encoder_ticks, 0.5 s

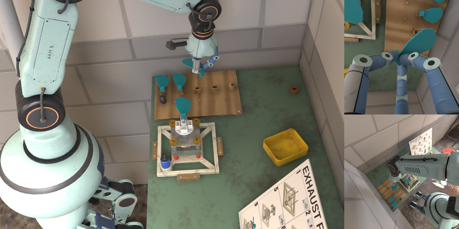R joints -4 14 105 10 55 -57, 438 72 200, -4 16 -99, 58 81 10, 5, tips 0 -15 145, 3 3 143, -10 7 145. Torso joints 275. Base. Camera 215 -779 1035, 8 64 -77, 96 -25 -10
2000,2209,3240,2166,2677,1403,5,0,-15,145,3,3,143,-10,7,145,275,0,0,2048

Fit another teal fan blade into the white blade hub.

2109,2115,3346,2127,2734,932,0,0,3,135,-9,-3,135,8,-11,129,275,0,0,2048
